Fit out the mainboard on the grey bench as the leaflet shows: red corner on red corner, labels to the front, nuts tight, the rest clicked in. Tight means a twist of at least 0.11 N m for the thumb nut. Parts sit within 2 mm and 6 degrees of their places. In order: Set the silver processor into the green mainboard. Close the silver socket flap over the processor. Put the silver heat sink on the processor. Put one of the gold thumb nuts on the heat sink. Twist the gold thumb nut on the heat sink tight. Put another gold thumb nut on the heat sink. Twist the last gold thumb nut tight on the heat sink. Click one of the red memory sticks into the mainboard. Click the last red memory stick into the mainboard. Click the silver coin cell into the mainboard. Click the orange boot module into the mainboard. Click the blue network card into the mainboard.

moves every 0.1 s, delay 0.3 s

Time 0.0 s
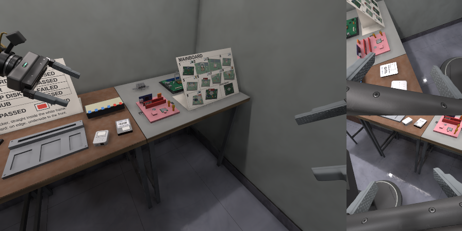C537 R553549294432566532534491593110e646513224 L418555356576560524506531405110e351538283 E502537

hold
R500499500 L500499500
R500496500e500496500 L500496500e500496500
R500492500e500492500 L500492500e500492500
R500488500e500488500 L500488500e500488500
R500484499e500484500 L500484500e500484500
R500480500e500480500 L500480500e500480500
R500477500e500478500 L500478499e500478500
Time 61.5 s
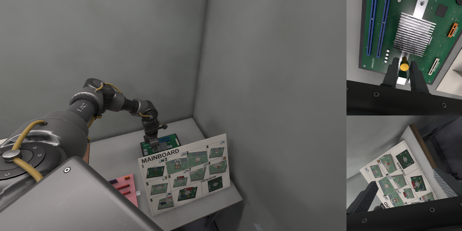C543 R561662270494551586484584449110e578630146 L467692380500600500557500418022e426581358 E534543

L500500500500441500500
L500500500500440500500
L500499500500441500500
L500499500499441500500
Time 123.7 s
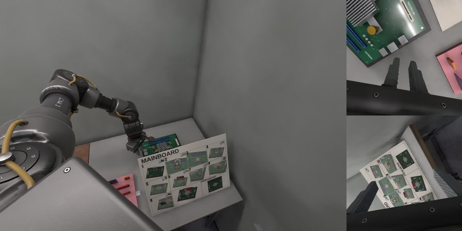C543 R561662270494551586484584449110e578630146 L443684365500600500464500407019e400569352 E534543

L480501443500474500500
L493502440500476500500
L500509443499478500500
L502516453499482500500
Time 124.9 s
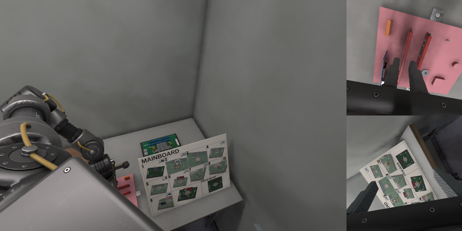C543 R561662270494551586484584449110e578630146 L425693324500600500533500405019e386575340 E534543

L500512501
L500515501
L500513500
L500508500
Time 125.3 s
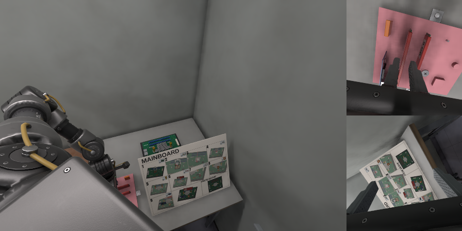C543 R561662270494551586484584449110e578630146 L425695324500600500532500405019e387577340 E534543

hold
hold
L500500500500500500481
hold
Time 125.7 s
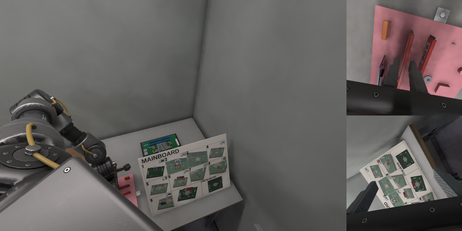C543 R561662270494551586484584449110e578630146 L425700324500600500532500405019e388579341 E534543

hold
hold
hold
hold
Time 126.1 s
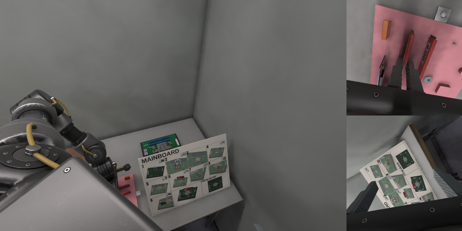C543 R561662270494551586484584449110e578630146 L425700324500600500532500405005e389579341 E534543

L500489500
L500476501
L500461506
L500454514
L499463531
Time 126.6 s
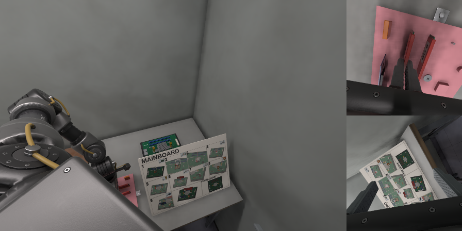C543 R561662270494551586484584449110e578630146 L425695324500600500532500405005e386576340 E534543

L499479549
L507492559
L516498560
L527500555
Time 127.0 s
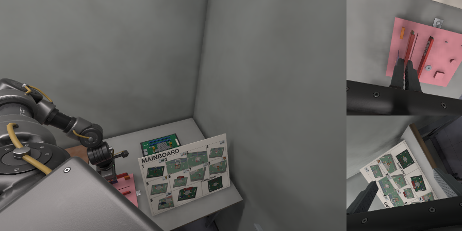C543 R561662270494551586484585449110e578630147 L425680337500600500532500405005e380566338 E534543

L536499550e537506527
L541499547e543506528
L541499546e545505526
L541500545
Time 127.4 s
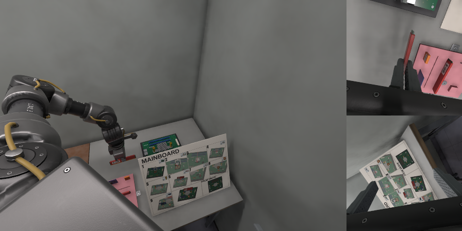C543 R561662270494551586484584449110e578630146 L435680360500600499532499405005e392568346 E534543

L541500546
L542499546
L541500545
L540503543
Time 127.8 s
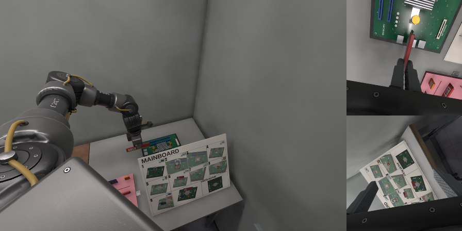C543 R561662270494551586484584449110e578630146 L452680379500600499532499405005e412571356 E534543

L538507541
L529518532
L519527521
L508530510
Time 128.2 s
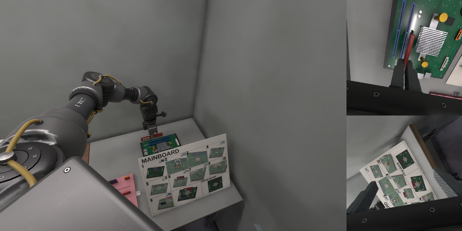C543 R561662270494551586484584449110e578630146 L469681398500600499532499405005e436575361 E534543

L501524503
L498514500
L499505500
hold
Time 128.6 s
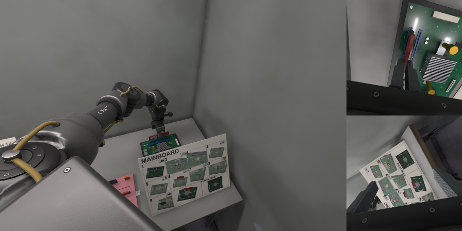C543 R561662270494551586484584449110e578630146 L474692403500600499532499405005e452586358 E534543

hold
L500501500500499499500
L500503500501499498500
L500504500
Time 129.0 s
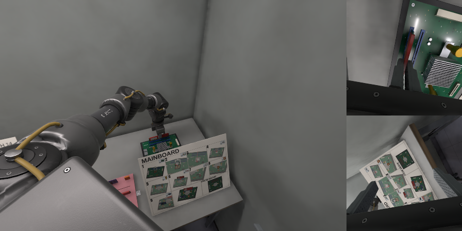C543 R561662270494551586484584449110e578630146 L474693403500600500532500405005e453587358 E534543

L500504500
L499503499
L498502498
L497501499499500501500
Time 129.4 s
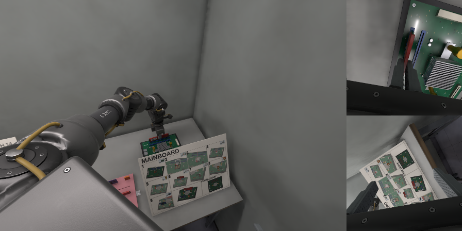C543 R561662270494551586484584449110e578630146 L474695404502600501533500406005e452588357 E534543

L498502499499500502500
L499503500
L499503500
hold
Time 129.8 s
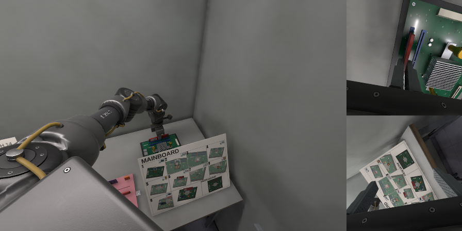C543 R561662270494551586484584449110e578630146 L474695403501600500533500406005e453589357 E534543

hold
L499504500
L499506500
L499509500
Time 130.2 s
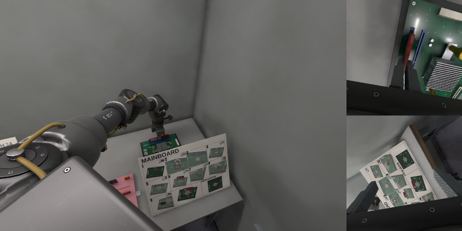C543 R561662270494551586484584449110e578630146 L474696404500600500533500406005e455589357 E534543

L499511500
L499511500
L499510500
L499507500
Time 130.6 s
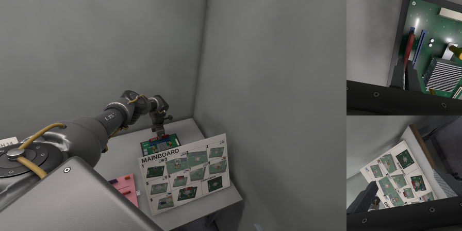C543 R561662270494551586484585449110e578630147 L474696404500600500533500406005e457591357 E534543

L499503500
L499500500
L499498500
L499497500
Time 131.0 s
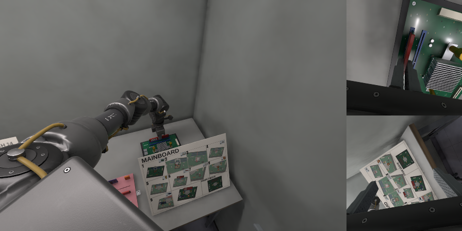C543 R561662270494551586484584449110e578630147 L474696404500600500533500406005e456590357 E534543

hold
hold
L499497500500500500510
L499497500500500500507
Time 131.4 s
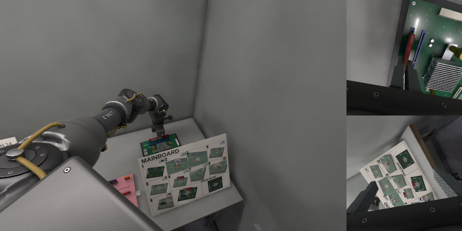C543 R561662270494551586484584449110e578630146 L474696403500600500533500406005e454589356 E534543

hold
hold
hold
hold
L500488499
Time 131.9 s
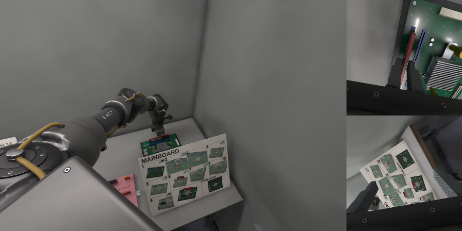C543 R561662270494551586484584449110e578630146 L474695404500600500533500406012e454589357 E534543

L497477496500500500507
L485473484500500500500
L471477468e434478504
L461484458
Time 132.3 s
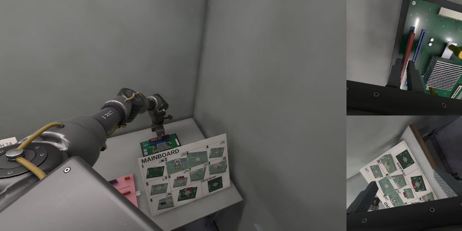C543 R561662270494551586484584449110e578630146 L474692403500600500533500406012e449584359 E534543

L457493453
L456499450
L456500450
L457501451
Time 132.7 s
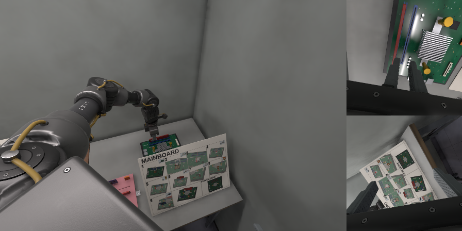C543 R561662270494551586484584449110e578630146 L462684390500600500533501406019e421577358 E534543

L456501450
L456501450
L456500450
L463500447
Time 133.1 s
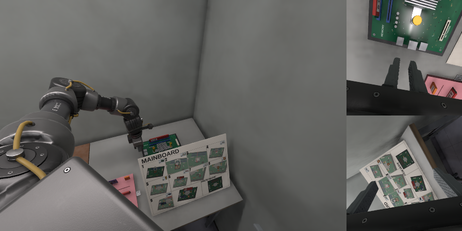C543 R561662270494551586484584449110e578630146 L443684369500600500533500406019e399574350 E534543

L471500443
L487500440
L499501437
L508507441e502511500
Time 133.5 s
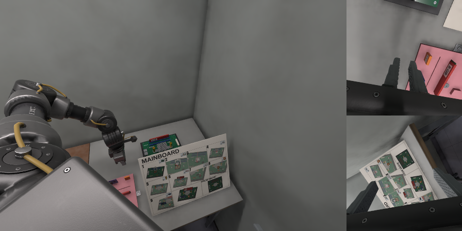C543 R561662270494551586484584449110e578630146 L427684348500600500533500406019e383570339 E534543

L510515448e511519505
L508521467
L503522484
L501515495
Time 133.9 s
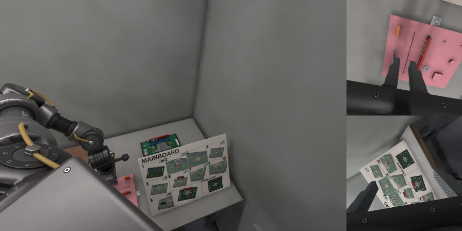C543 R561662270494551586484584449110e578630146 L426686323500600500533500406019e383574338 E534543

L500506499
hold
hold
L500506500
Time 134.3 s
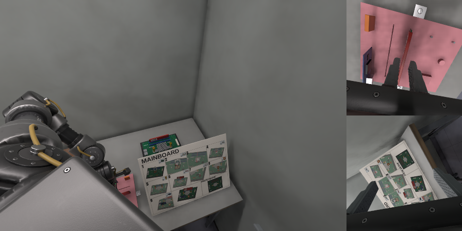C543 R561662270494551586484584449110e578630146 L428694316500600500533500406019e386579338 E534543

L500513501
L500515500
L500513500
L500508500
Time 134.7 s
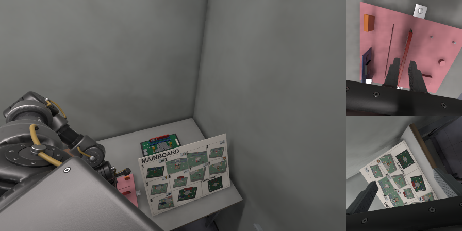C543 R561662270494551586484584449110e578630146 L428695316500600500533500406019e386581339 E534543

hold
hold
L499500500500500500481
hold
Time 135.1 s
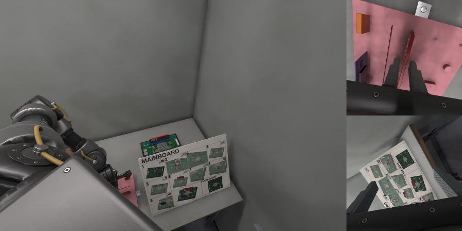C543 R561662270494551586484584449110e578630146 L428700316500600500533500406019e388583339 E534543

hold
hold
hold
hold
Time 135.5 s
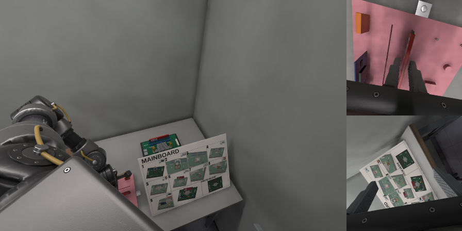C543 R561662270494551586484584449110e578630146 L427700316500600500533500406006e388583339 E534543

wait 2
L500487500
L500474501500499500500
L498460509500492500500
L496454520500482500500
